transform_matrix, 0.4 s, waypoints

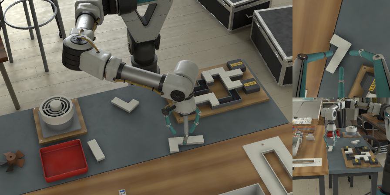R 574 -7 35, 0 0 -100, -98 19 0, 57, tips 0 -35 200, 30 18 199, -30 18 200. Camera 1679 -414 1372, -69 17 -70, 27 96 -3
matrix: -0.193 -0.981 -0.001 0.574 -0.981 0.193 0.004 -0.007 -0.003 0.002 -1.000 0.035; gripper: 0.057; thumb: 0.000 -0.035 0.200; index: 0.030 0.018 0.199; middle: -0.030 0.018 0.200

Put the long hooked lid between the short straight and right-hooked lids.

matrix: -0.193 -0.981 -0.004 0.575 -0.981 0.193 0.004 -0.008 -0.004 0.004 -1.000 0.015; index: 0.031 0.018 0.199; middle: -0.030 0.017 0.200
